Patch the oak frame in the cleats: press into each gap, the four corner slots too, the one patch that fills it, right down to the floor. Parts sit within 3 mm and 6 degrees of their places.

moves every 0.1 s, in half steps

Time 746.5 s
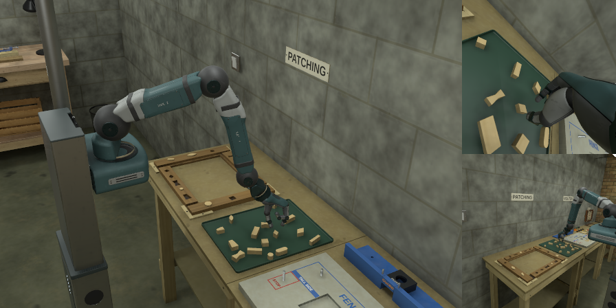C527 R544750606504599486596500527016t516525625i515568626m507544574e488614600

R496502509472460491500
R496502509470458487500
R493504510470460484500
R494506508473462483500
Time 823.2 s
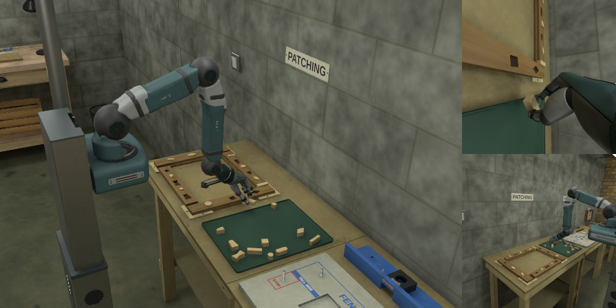C527 R519750646549583475544500590007t515530624i515562625m507544569e479616632

R455500607502474501500
R450500607502474501500
R444500605502476501500
R438500603500476503500
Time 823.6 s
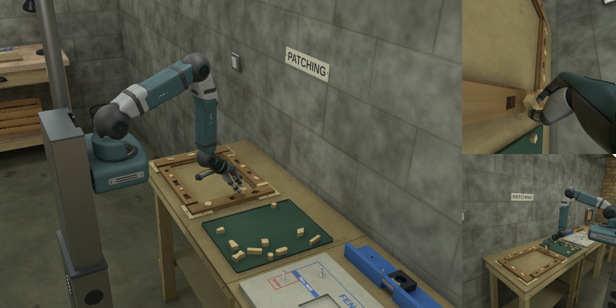C527 R509750670553584486526500597007t515530624i515562625m507544569e471616644

R432500601500474503500
R430498597502474501500
R424500596502474501500
R419500592500476503500
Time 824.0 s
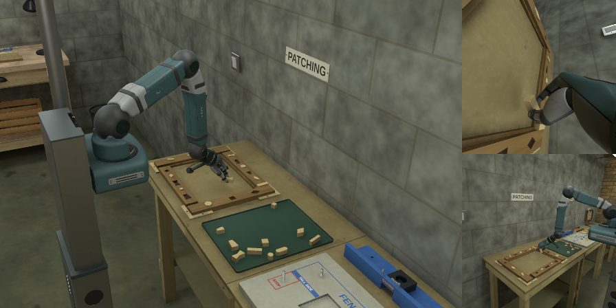C527 R495750690554584496508500600007t515530624i515562625m507544569e460616655

R414500589500476503500
R407500584502474501500
R404500579502474501500
R400500577500474503500
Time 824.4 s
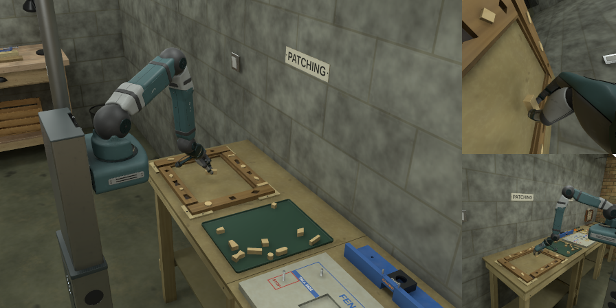C527 R480750706553585504492500600007t515531624i515562625m507544569e448616663

R396500572500476503500
R392500568500474503500
R386500562499474502500
R385498556499474502500
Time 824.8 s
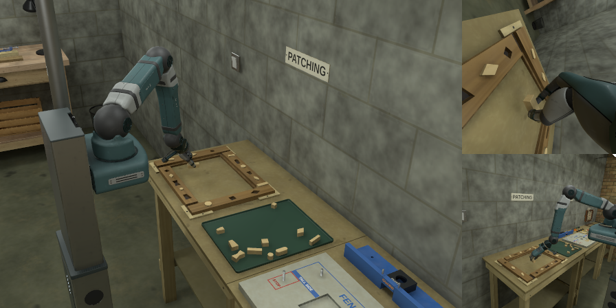C527 R456750722550585514472500596007t515531624i515562625m507544569e435617669

R381498551500476503500
R378500546500476503500
R383500538500476503500
R398502531502480501500
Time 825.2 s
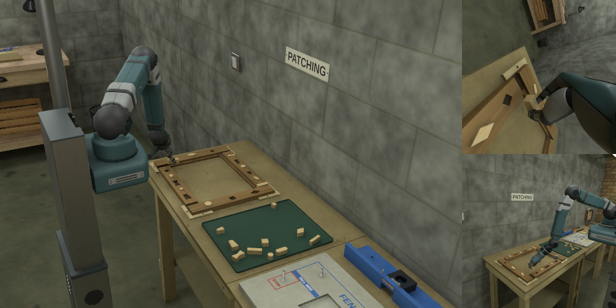C527 R432750732546586522456500590007t515531624i515562625m507544569e420617673

R429508519502486501500
R460514509500492500500
R483516503
R493514500
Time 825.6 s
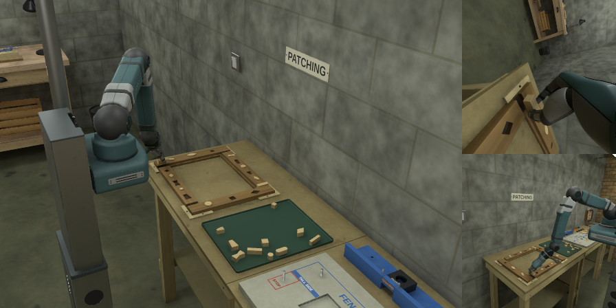C527 R422752734544586525450500587007t515531624i515562625m507544569e415620675

hold
hold
hold
R500500500
R500500500500500500500
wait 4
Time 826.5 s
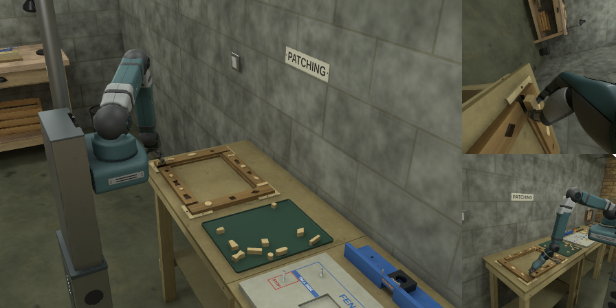C527 R422753734544586525450500587007t515531624i515562625m507544569e415621675

R501504498503500500500
R501508498504502501500
R501512498504502501500
R500512500t502504499
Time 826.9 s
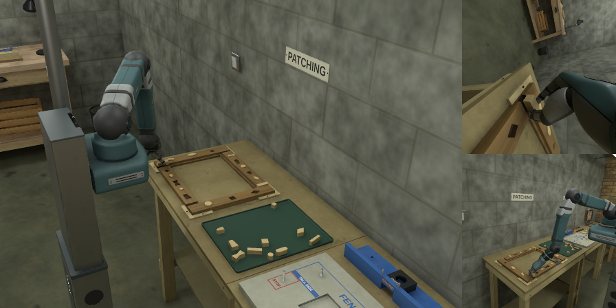C527 R422755734544586527451498587007t515531624i515562625m507544569e415623675

R500510500
R500506500
R501504498
hold
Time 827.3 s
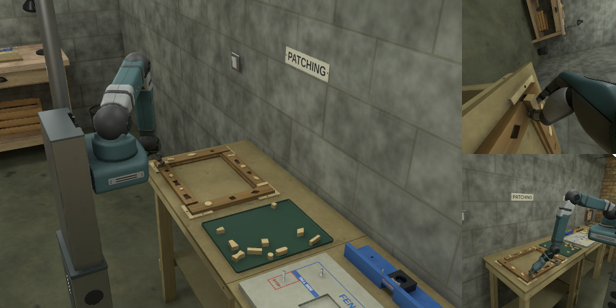C527 R422756734544586527451498587007t516530624i515562625m507544569e415624676

hold
R500502500
hold
hold
Rt500504499
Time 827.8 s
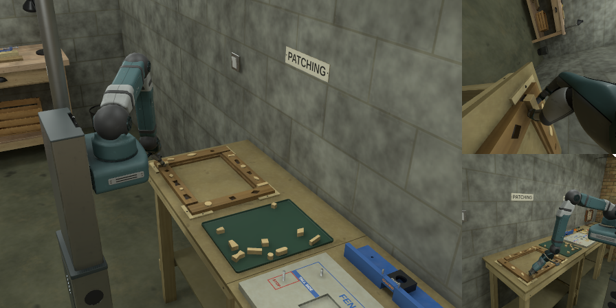C527 R422757735544586527451498587008t516530624i515562625m507544569e415625676

hold
hold
R500502500
R500504500
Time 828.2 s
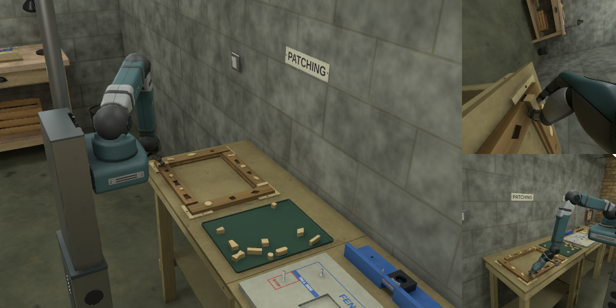C527 R422757734544586527451498587008t516530624i515562625m507544569e415625676

hold
hold
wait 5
Rt500502500i500498500
Rt499500500i500499500
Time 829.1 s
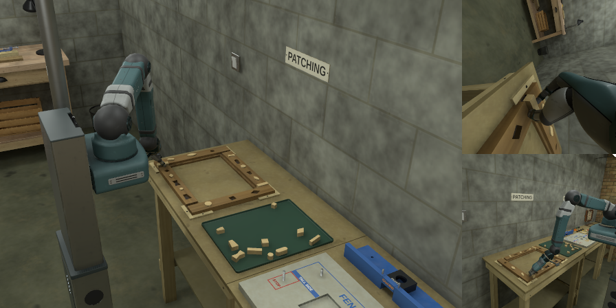C527 R422757735544586527451498587008t516530624i515563626m507544569e415625676

Rt500498500i500502500
Rt500496500i500504500
Rt500493500i500509500m500500501
Ri500507500m500500502
